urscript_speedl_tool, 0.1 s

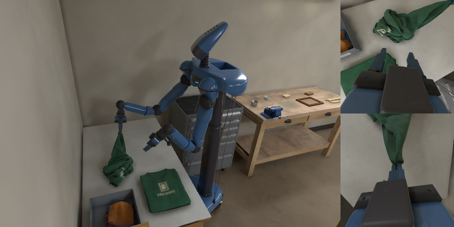R -391 1018 1559, -4 98 -21, -97 -9 -24, 3. L -131 934 1232, -62 76 16, 25 0 97, 60. Base. Camera 1206, 1 48 88, 100 -3 0

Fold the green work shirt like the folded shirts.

speedl(in_tool([0.017, 0.004, -0.093, 0.00, 0.00, 0.00]), a=5) # right
rq_move(246) # right
speedl(in_tool([0.062, 0.000, -0.074, 0.00, 0.00, 0.00]), a=5) # left
rq_move(92) # left
set_base([0.000, 0.000, 0.00])
